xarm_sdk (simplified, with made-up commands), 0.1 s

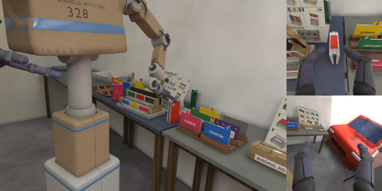R 305 -306 438, 81 55 -20, 58 -74 35, 126, tips 0 -74 146, 0 74 147. L 131 564 138, 15 81 -57, 98 -18 0, 48, tips 0 33 146, 0 -32 146. Base. Camera 712 -506 506, -57 77 -28, 79 61 5
right.set_servo_cartesian([305.0, -306.4, 437.5, 119.1, -66.3, 96.8])
right.set_gripper_position(850)
right.move_thumb(0.0, -74.4, 146.1)
right.move_index(0.0, 73.6, 146.7)
left.set_servo_cartesian([131.0, 564.3, 138.3, 179.6, -55.2, 80.3])
left.set_gripper_position(327)
left.move_thumb(0.0, 32.8, 146.1)
left.move_index(0.0, -32.2, 146.4)
base.move(0.0, 0.0, 0.0)

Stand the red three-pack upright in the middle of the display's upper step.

right.set_servo_cartesian([305.0, -306.4, 437.5, 118.9, -66.2, 97.0])
left.set_servo_cartesian([134.4, 583.4, 125.2, 179.7, -55.0, 80.2])
left.move_thumb(0.0, 33.0, 145.5)
left.move_index(0.0, -32.3, 146.3)
base.move(-0.3, 0.1, 0.0)
